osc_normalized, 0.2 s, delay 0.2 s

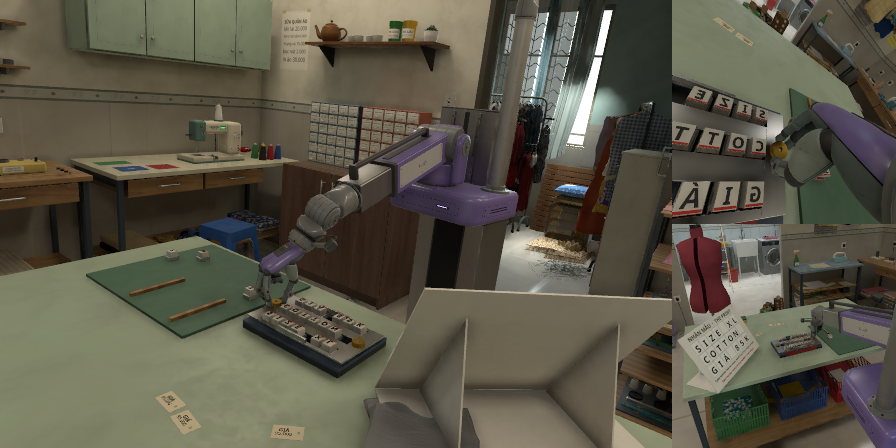R 743 78 47, -1 1 -100, 95 -30 -1, 20, tips 15 30 121, 23 66 123, 6 64 122, -9 31 78, -18 32 70. Base. Camera 1354 862 518, -68 -68 -27, -72 69 8

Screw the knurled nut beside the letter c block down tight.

[0.002, -0.002, -0.001, -0.002, 0.004, -0.105, 0.98, -0.013, -0.049, 0.040, 0.001, 0.020, 0.011, 0.006, 0.019, 0.016, 0.000, -0.004, -0.011, 0.000, -0.002, -0.008, 0.000, 0.000, 0.000]
